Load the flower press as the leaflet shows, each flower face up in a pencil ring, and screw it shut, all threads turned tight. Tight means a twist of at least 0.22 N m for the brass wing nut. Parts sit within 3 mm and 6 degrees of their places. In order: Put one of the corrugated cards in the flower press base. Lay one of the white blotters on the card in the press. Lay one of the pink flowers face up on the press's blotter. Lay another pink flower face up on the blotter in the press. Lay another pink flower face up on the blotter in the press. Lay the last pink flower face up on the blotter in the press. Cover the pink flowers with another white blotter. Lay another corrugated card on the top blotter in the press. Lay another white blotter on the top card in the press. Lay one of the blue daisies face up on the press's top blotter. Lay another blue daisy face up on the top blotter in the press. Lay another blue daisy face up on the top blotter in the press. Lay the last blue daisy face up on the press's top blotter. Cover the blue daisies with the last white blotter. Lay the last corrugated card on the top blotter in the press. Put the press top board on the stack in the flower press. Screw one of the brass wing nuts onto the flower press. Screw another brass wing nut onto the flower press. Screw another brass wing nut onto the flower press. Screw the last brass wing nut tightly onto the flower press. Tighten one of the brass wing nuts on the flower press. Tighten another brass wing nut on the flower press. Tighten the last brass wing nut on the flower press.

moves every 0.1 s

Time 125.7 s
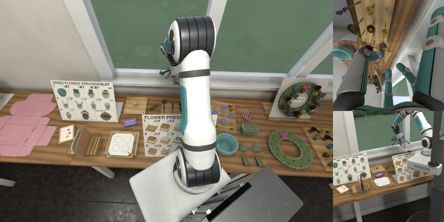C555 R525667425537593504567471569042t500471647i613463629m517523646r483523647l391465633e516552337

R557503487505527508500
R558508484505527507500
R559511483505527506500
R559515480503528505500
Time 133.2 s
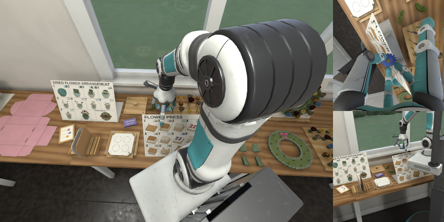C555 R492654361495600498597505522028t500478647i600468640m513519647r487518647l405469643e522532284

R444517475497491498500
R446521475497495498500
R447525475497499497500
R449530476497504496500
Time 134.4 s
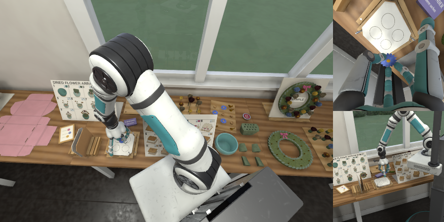C555 R432702339506600495599493490028t500478647i600468640m513519647r487518647l405469643e474553313

R464548496504509504500
R469540496504506505500
R476530496504504505500
R487517498
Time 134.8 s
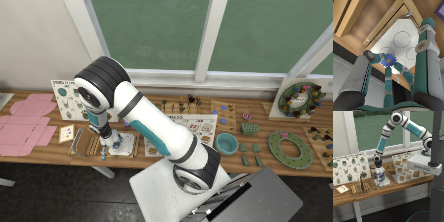C555 R419719337502600500598499479028t500478647i600468640m513519647r487518647l405469643e461567315

hold
hold
hold
hold
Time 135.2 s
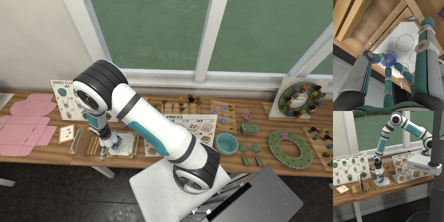C555 R417721337500600501598500479028t500478647i600468640m513519647r487518647l405469643e460568315

hold
R501499499
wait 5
R503499501
hold
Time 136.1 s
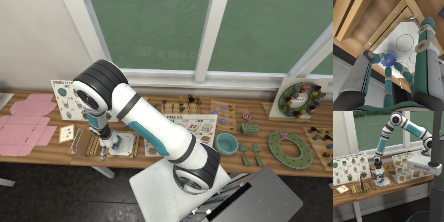C555 R418721337500600501598500479028t500478647i600468640m513519647r487518647l405469643e460568315

R502499500
hold
hold
R502504500
R503509500499500500500
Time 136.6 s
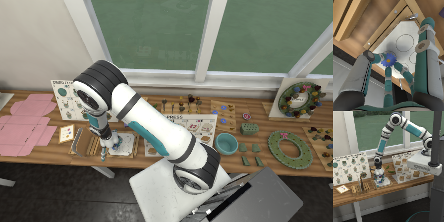C555 R418722337500600501598500479028t500478647i600468640m513519647r487518647l405469643e460568315

R503510499
R501508500
R501504500
hold
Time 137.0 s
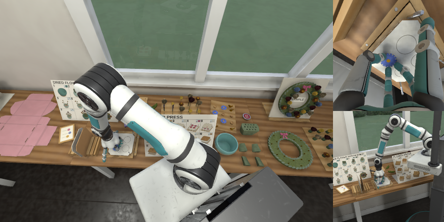C555 R418726337500600500598500479028t500478647i600468640m513519647r487518647l405469643e458571316

hold
R501500499i502499498
R500500499t500503498i504498497m499498499r502498499l496499497
Rt500498499i508497494m501501499r499502499l489497492
Rt500494500i513496489m503504500r497505500l487496491
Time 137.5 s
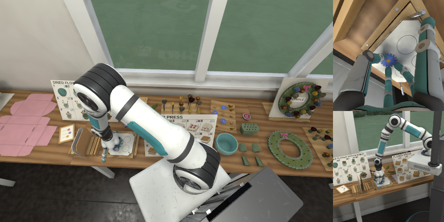C555 R418726337500600500598500479028t500478647i601467639m513519647r487518647l403469641e458571316

Rt500493500i510497492m503504500l486495489
R501497500t500498501i507498494m501502501r499502501
R501485500t500497500m502502500r498502500
R501470503500498500500
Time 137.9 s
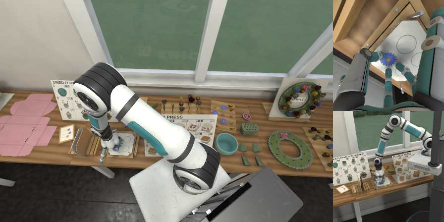C555 R418723337500600500598500479038t500473647i612464630m516522647r484522647l388463630e459570316

R502456511498491499500t500498500
R504449522497485498500
R509454538499483498500
R516465550500483498500
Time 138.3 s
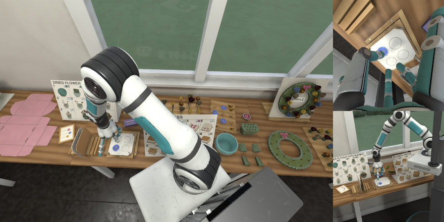C555 R419704347502600498600498498042t500471647i612464630m517523646r483523646l387463629e469559316

R522476556501484499500
R527483557503487499500
R532487555504490500500
R536488553505493500500
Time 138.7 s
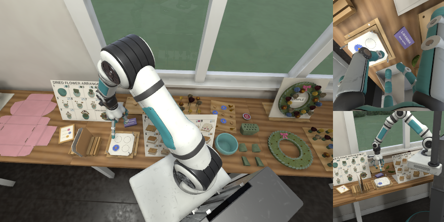C555 R428697368503600501599497516042t500471647i612464630m517523646r483523646l387463629e478557324

R540487551505495500500
R543485548505497500500
R547484544505499501500
R550483540505501501500
